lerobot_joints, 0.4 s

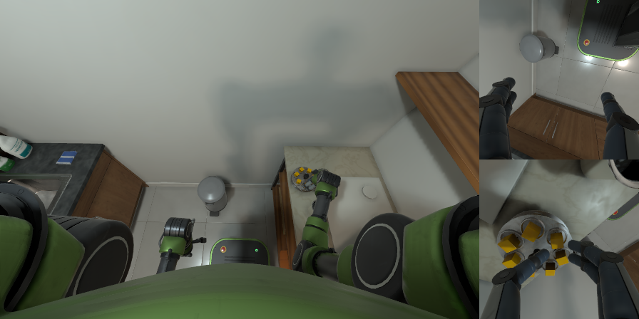R joints 26 -4 90 0 -47 -160, 472 -374 914, 10 20 -97, -75 66 6, 28, tips 0 -24 145, 12 22 147, -12 22 147. L joints -3 -44 125 0 -105 9, 172 231 953, 28 9 -96, -96 -6 -28, 126, tips 0 75 145, 12 -74 147, -12 -74 147. Torso joints 833. Base. Camera 97 1 1821, 50 1 -87, 3 -100 0
{"right_j1.pos": 25.7, "right_j2.pos": -4.1, "right_j3.pos": 89.9, "right_j4.pos": 0.2, "right_j5.pos": -47.3, "right_j6.pos": -159.5, "right_grip.pos": 22, "right_thumb_x.pos": 0.0, "right_thumb_y.pos": -23.5, "right_thumb_z.pos": 145.4, "right_index_x.pos": 11.5, "right_index_y.pos": 21.8, "right_index_z.pos": 146.9, "right_middle_x.pos": -11.5, "right_middle_y.pos": 21.6, "right_middle_z.pos": 146.9, "left_j1.pos": -3.0, "left_j2.pos": -44.0, "left_j3.pos": 124.8, "left_j4.pos": -0.4, "left_j5.pos": -104.7, "left_j6.pos": 8.9, "left_grip.pos": 100, "left_thumb_x.pos": 0.0, "left_thumb_y.pos": 75.2, "left_thumb_z.pos": 145.4, "left_index_x.pos": 11.5, "left_index_y.pos": -74.0, "left_index_z.pos": 146.6, "left_middle_x.pos": -11.5, "left_middle_y.pos": -74.0, "left_middle_z.pos": 146.6, "t1.pos": 832.5, "forward.pos": 0.0, "left.pos": 0.0, "turn_left.pos": 0.0}

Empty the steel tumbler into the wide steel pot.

{"right_j1.pos": 12.0, "right_j2.pos": 3.1, "right_j3.pos": 88.5, "right_j4.pos": -25.9, "right_j5.pos": -72.4, "right_j6.pos": -115.3, "right_grip.pos": 23, "right_thumb_x.pos": 0.0, "right_thumb_y.pos": -23.8, "right_thumb_z.pos": 145.3, "right_index_x.pos": 11.5, "right_index_y.pos": 22.4, "right_index_z.pos": 146.8, "right_middle_x.pos": -11.5, "right_middle_y.pos": 22.2, "right_middle_z.pos": 146.8, "left_j1.pos": -3.1, "left_j2.pos": -44.0, "left_j3.pos": 124.8, "left_j4.pos": -0.4, "left_j5.pos": -104.7, "left_j6.pos": 8.9, "left_grip.pos": 100, "left_thumb_x.pos": 0.0, "left_thumb_y.pos": 75.2, "left_thumb_z.pos": 145.4, "left_index_x.pos": 11.5, "left_index_y.pos": -74.1, "left_index_z.pos": 146.5, "left_middle_x.pos": -11.5, "left_middle_y.pos": -74.1, "left_middle_z.pos": 146.5, "t1.pos": 832.5, "forward.pos": 0.1, "left.pos": 0.0, "turn_left.pos": 0.0}
